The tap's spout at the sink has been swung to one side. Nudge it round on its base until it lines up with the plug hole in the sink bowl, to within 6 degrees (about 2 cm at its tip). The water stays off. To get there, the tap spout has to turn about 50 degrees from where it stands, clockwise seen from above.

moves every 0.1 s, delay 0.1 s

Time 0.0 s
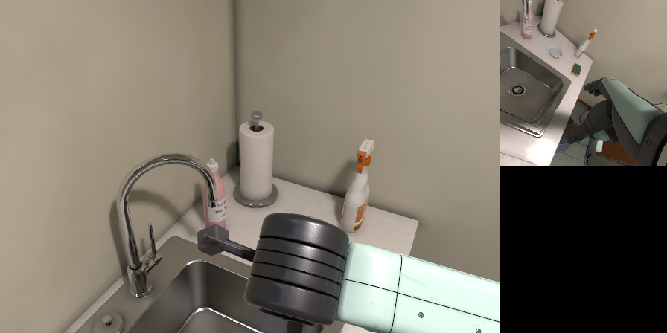C533 R519612334500600500547500588096t515488623i521606624m504606625r487607622l472604602e600586297

hold
R499499503500499501500
R496497509501497501500
R491493522501493503500
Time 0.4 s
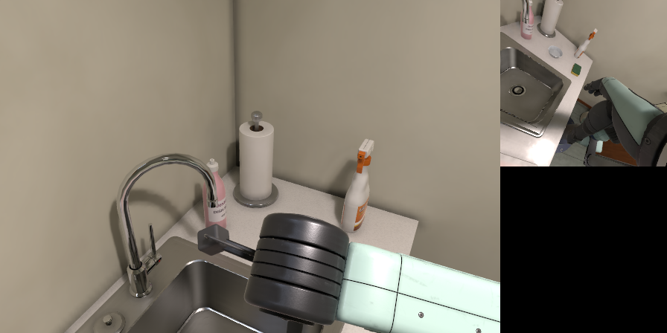C533 R519612334500600500547500588096t515488623i521606624m504606625r487607622l472604602e600586297

R485489536502488505500
R480485550503483508500
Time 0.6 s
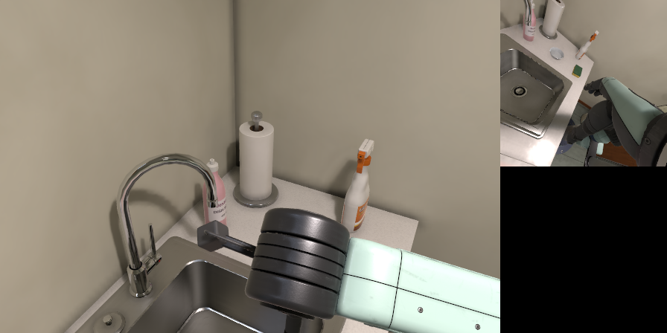C533 R518612336499600501545500589096t515488623i521606624m504606625r487607622l472604602e600586297

R477483559504480509500
R474481565505478510500
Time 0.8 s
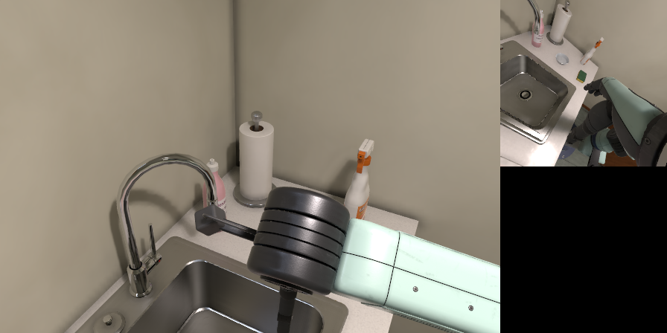C533 R515610343496600501538501592096t515488623i521606624m504606625r487607622l472604602e599586299

R473480568505477511500
R472480570505476511500
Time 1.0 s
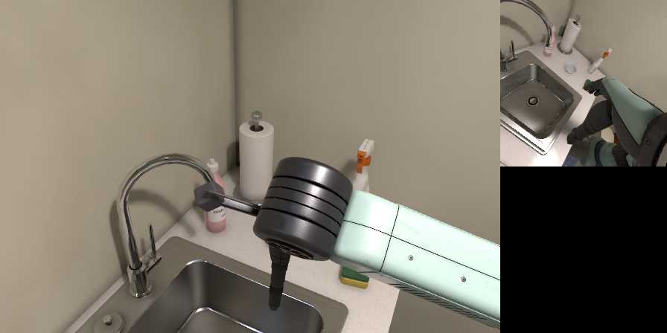C533 R511607353491600502527500596096t515488623i521606624m504606625r487607622l472604602e599586301

R472481571505476512500
R471482571505476512500
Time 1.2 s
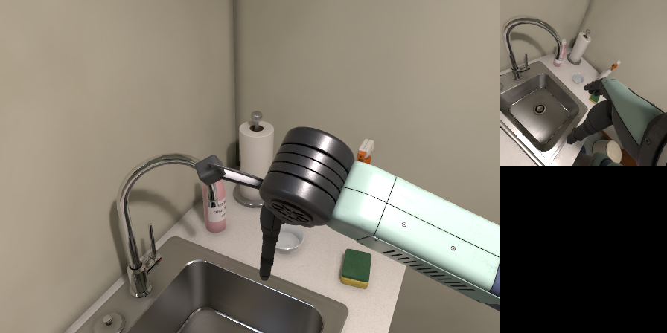C533 R507604363485599503515500599096t515488623i521606624m504606625r487607622l472604602e598586303

R471484572505477512500
R470486572506477512500e476507525
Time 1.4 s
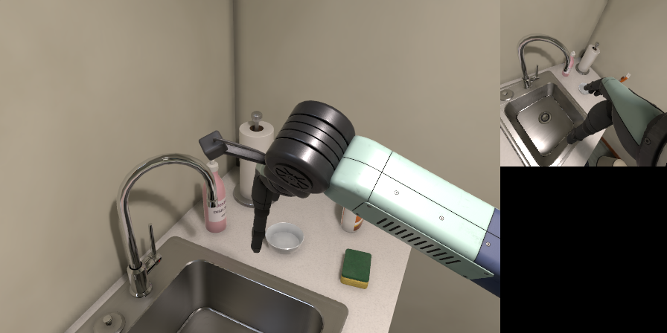C533 R502601374479598502502498600096t515488623i521606624m504606625r487607622l472604602e596586306

R469489572506477511500
R468493572505476511500
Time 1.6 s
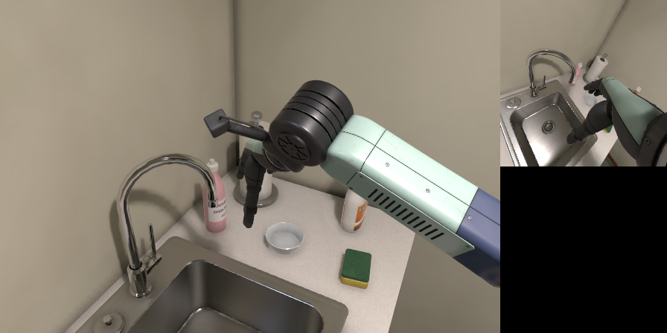C533 R497599385473596502490496599096t515488623i521606624m504606625r487607622l472604602e593587310

R466497572505476511500
R465506570505476512500
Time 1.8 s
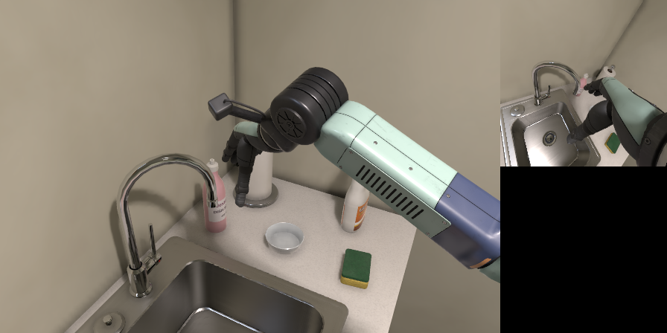C533 R492598395468595501478492597096t515488623i521606624m504606625r487607622l472604602e588589315

R464516568505477512500
R466528560505477512500
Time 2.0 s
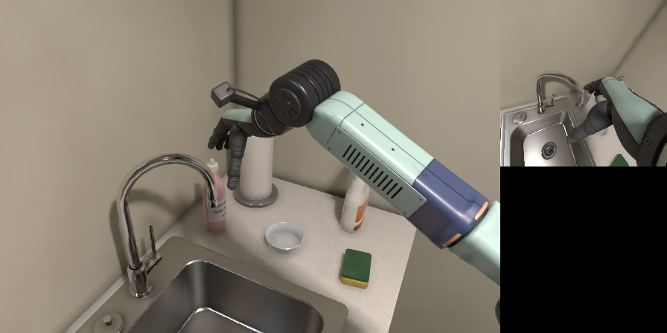C533 R486598406463593498466488593096t515488623i521606624m504606625r487607622l472604602e583591323

R468539550504479512500
R474544536503482510500
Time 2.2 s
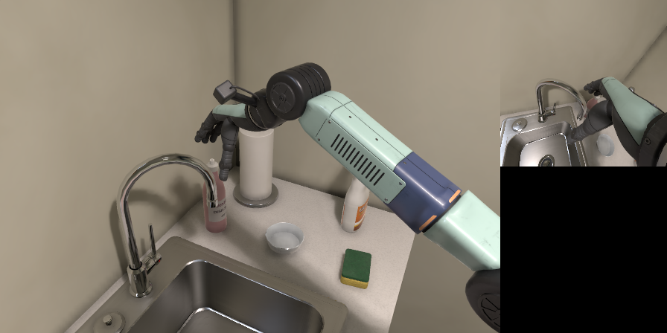C533 R481601415458591496456484588096t515488623i521606624m504606625r487607622l472604602e580594332

R479544523502488507500
R484538512
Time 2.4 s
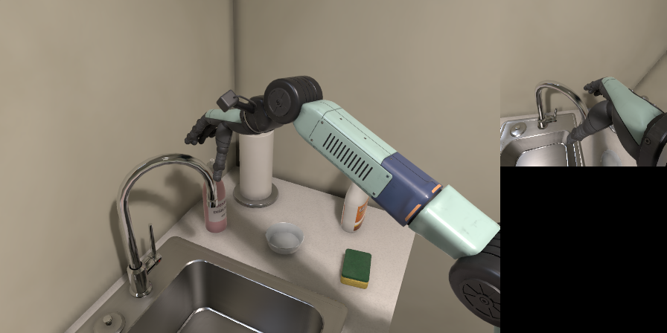C533 R476607422454589493447480583096t515488623i521606624m504606625r487607622l472604602e579596338

R489531505
R493522502500499501500
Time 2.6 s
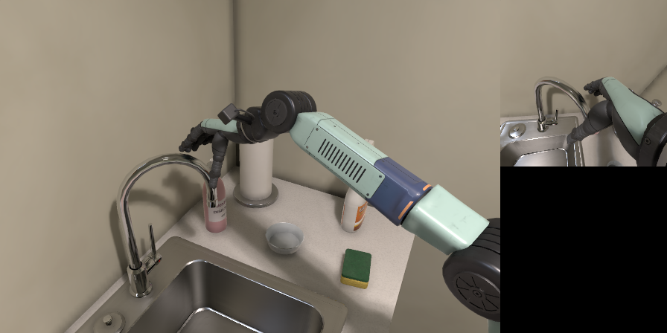C533 R473613424452587491444478580096t515488623i521606624m504606625r487607622l472604602e579597341

hold
hold
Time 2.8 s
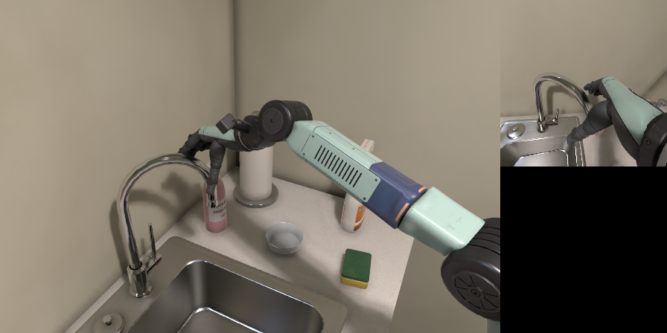C533 R472617425452587491443477579096t515488623i521606624m504606625r487607622l472604602e579598341

hold
hold
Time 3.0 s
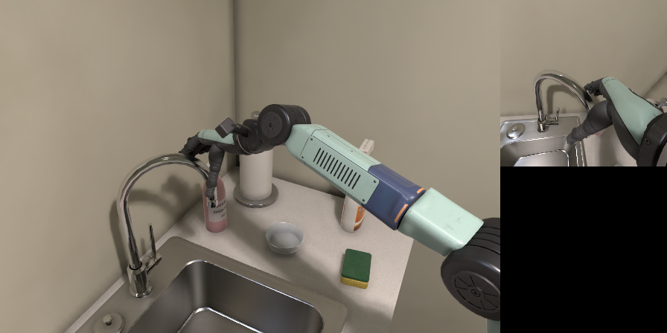C533 R471619425451587491443477579096t515488623i521606624m504606625r487607622l472604602e579598341

hold
R502500497
R504500493
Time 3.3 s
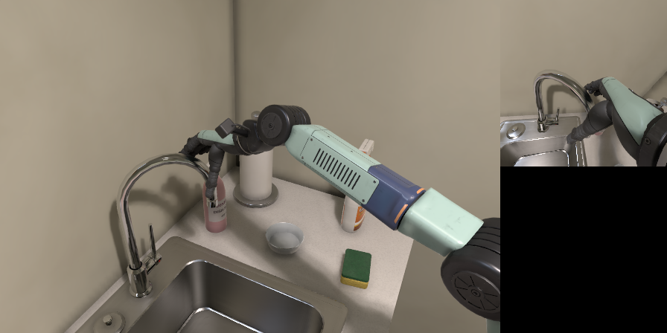C533 R471619425451587491443477579096t515488623i521606624m504606625r487607622l472604602e579598341

R507500488
R508500484
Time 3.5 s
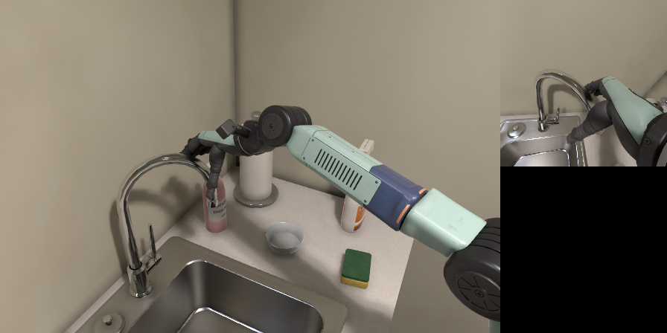C533 R472619424451587490443477579096t515488623i521606624m504606625r487607622l472604602e579597340

R511499478
R511500472
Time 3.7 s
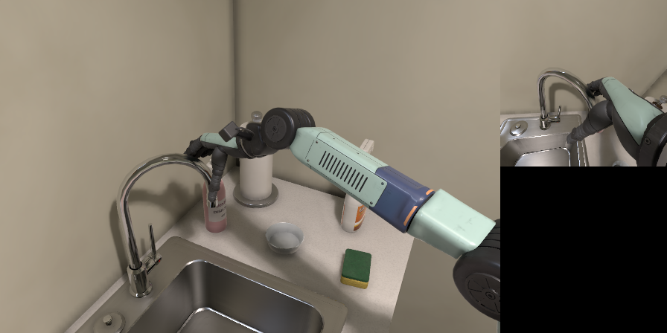C533 R473619421451587491443477579096t515488623i521606624m504606625r487607622l472604602e581596338

R511500465e520484471
R510500460e521484469
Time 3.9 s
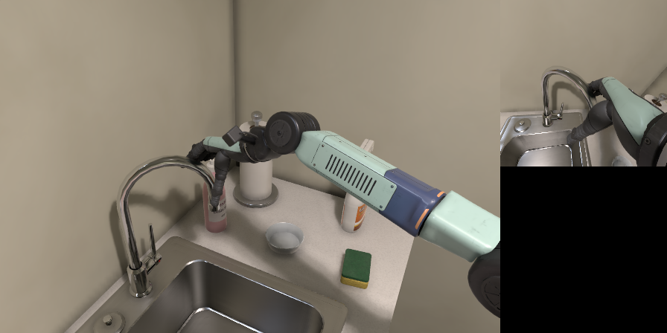C533 R475619417451587491444477579096t515488623i521606624m504606625r487607622l472604602e584593335

R508500457
R505500456
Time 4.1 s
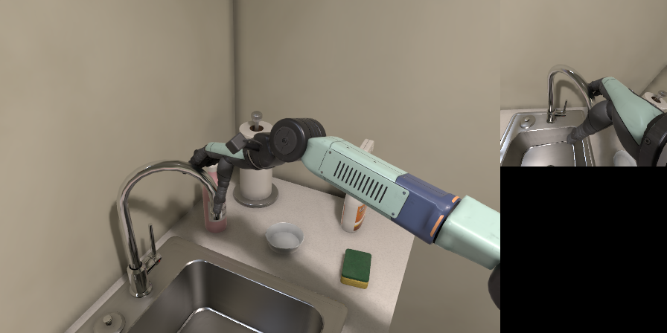C533 R477619411451587491444477579096t515488623i521606624m504606625r487607622l472604602e587591331

R501500456
R498500457
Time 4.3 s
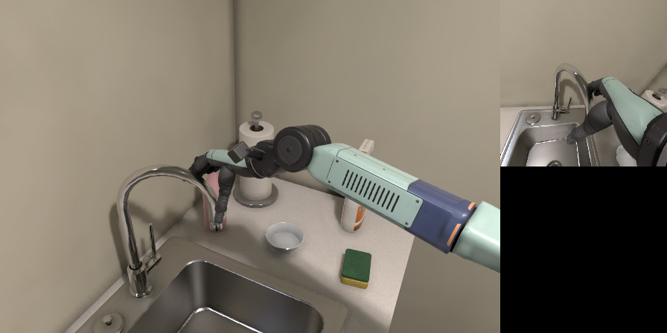C533 R477619404451587491444477579096t515488623i521606624m504606625r487607622l472604602e590589326

R495500462i501499501
R494500468
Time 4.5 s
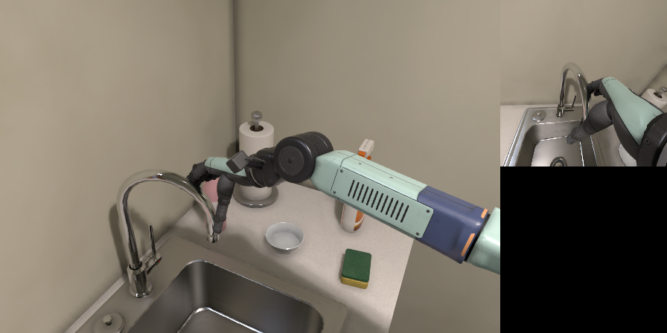C533 R477619398451587491444477579096t515488623i521607624m504606625r487607622l472604602e593587323

R494500475
R495500481
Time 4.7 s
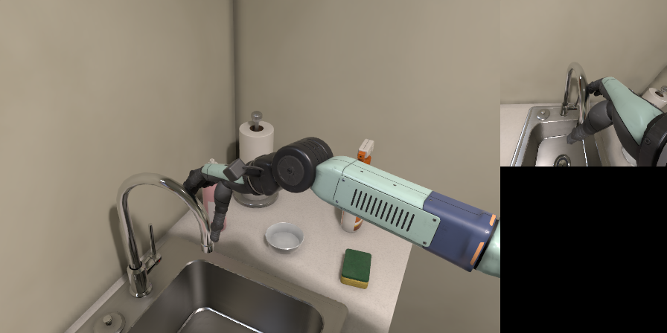C533 R476619393451587491444477579096t515488623i521605625m504606625r487607622l472604602e595587320

Ri500501500
hold
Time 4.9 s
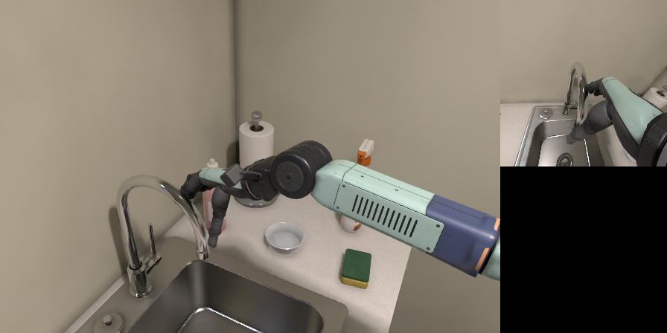C533 R475619390451587491443477579096t515488623i521604625m504606625r487607622l472604602e596586319

R499500498
Ri500501500
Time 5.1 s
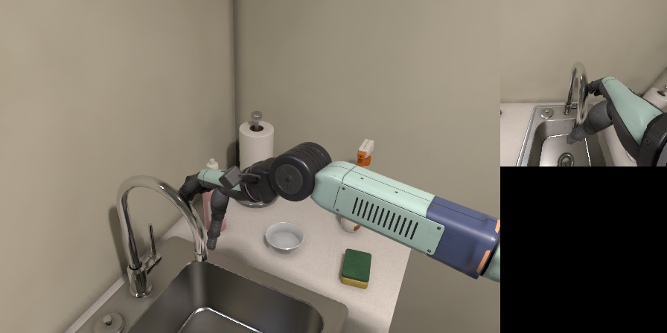C533 R475619389451587491443477579096t515488623i521605624m504606625r487607622l472604602e596586318

hold
hold
hold
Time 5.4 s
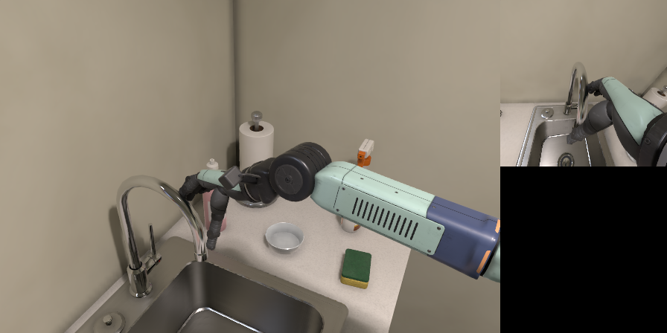C533 R475619389451587491443477579096t515488623i521605624m504606625r487607622l472604602e596586318

R503499503
R508497507i501501500
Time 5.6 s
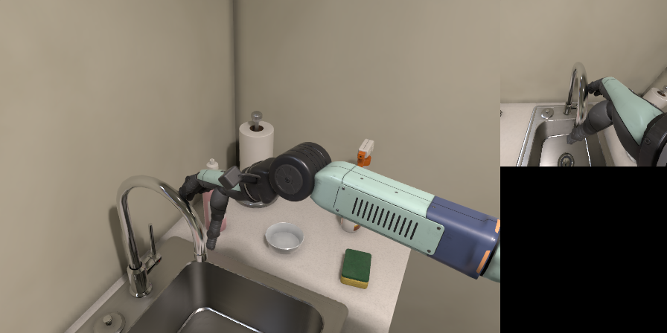C533 R475619389451587491443477579096t515488623i521605624m504606625r487607622l472604602e596586318

R519493510i501502499
R531487511i500501500
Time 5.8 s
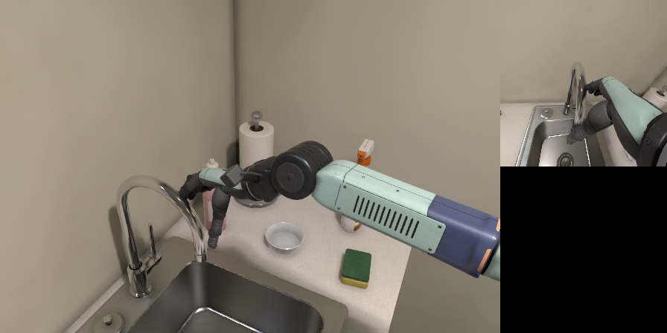C533 R476618390451587491443477579096t515488623i521605624m504606625r487607622l472604602e596586319

R544481505
R553477497
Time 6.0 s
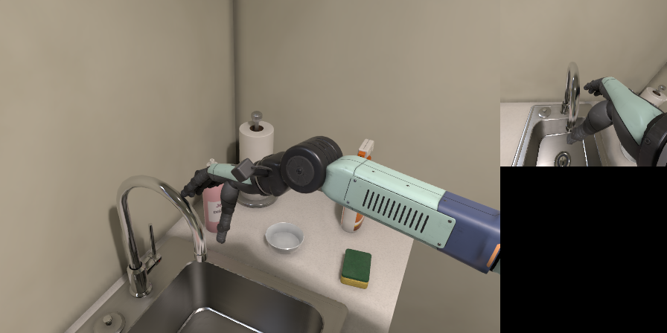C533 R481617392451587491443477579096t515488623i521606624m504606625r487607622l472604602e598585319

R558476488
R559477482
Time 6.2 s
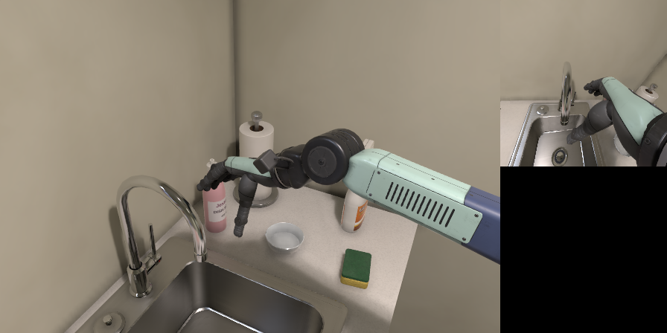C533 R489613391451587491444477579096t515488623i521606624m504606625r487607622l472604602e605584317

R555482479
R549486478
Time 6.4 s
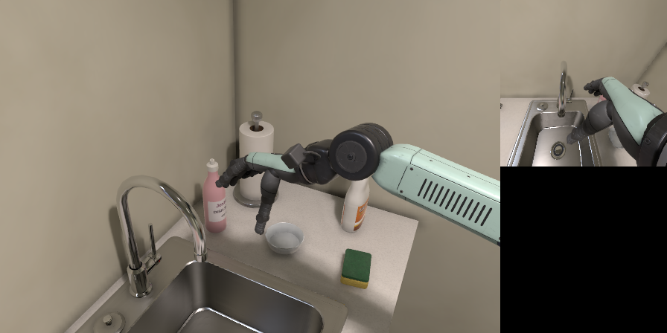C533 R498609389451587491444477579096t515488623i521606624m504606625r487607622l472604602e613583315

R538492482
R527495487
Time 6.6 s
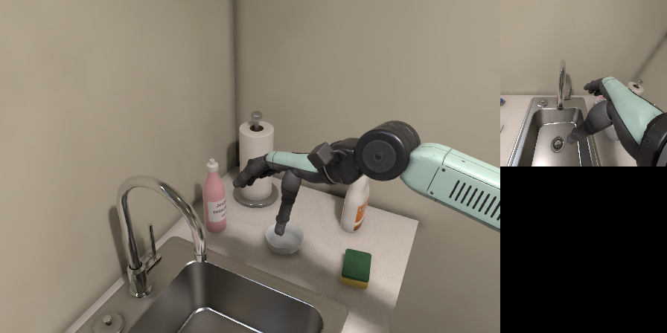C533 R506607385451587491444477579096t515488623i521606624m504606625r487607622l472604602e622582312

R516498492
hold
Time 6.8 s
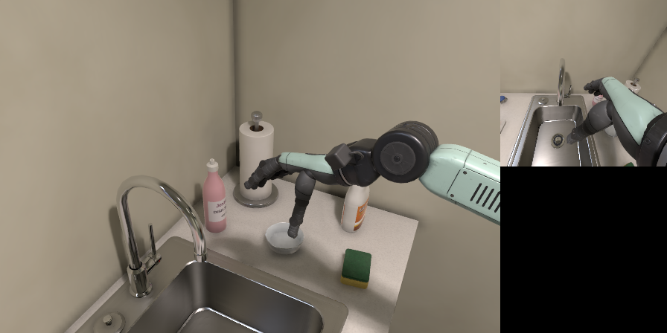C533 R510607383451587491444477579096t515488623i521606624m504606625r487607622l472604602e627582311

hold
hold
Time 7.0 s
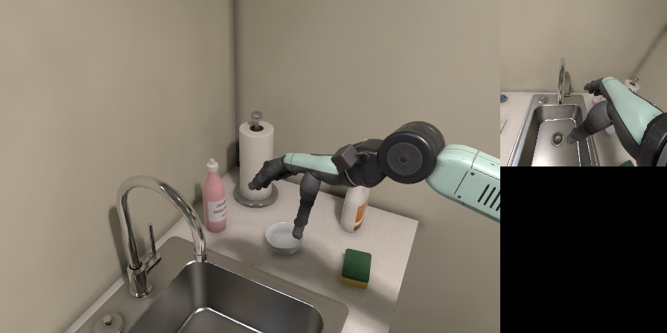C533 R511606383451587491443477579096t515488623i521606624m504606625r487607622l472604602e629582310

hold
hold
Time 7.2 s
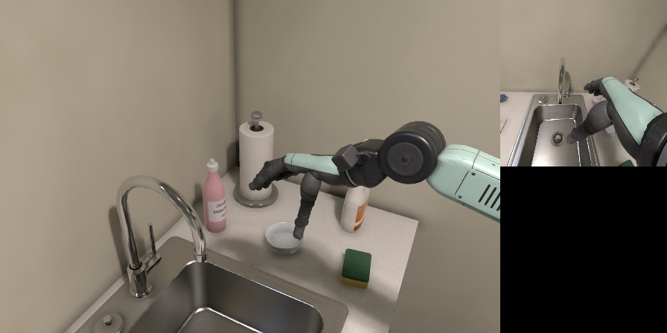C533 R511606383451587491443477579096t515488623i521606624m504606625r487607622l472604602e630582310

hold
hold
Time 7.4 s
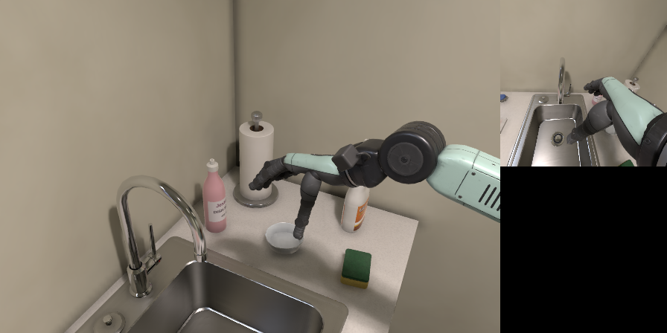C533 R511606383451587491443477579096t515488623i521606624m504606625r487607622l472604602e630582310

hold
hold
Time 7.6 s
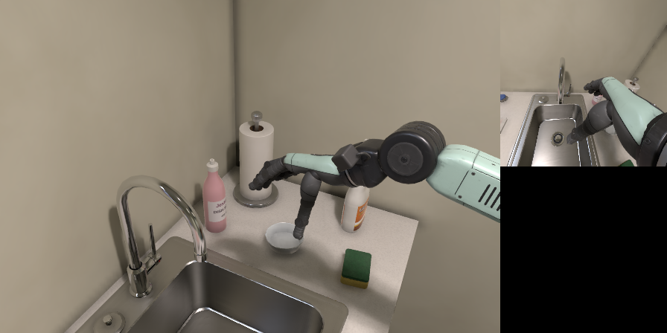C533 R511606383451587491443477579096t515488623i521606624m504606625r487607622l472604602e630582310

hold
hold
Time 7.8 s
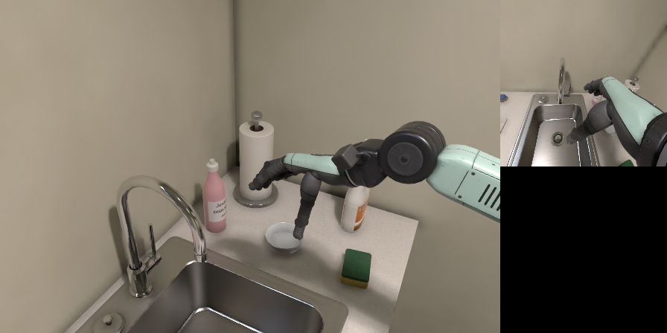C533 R511606383451587491443477579096t515488623i521606624m504606625r487607622l472604602e630582310

done
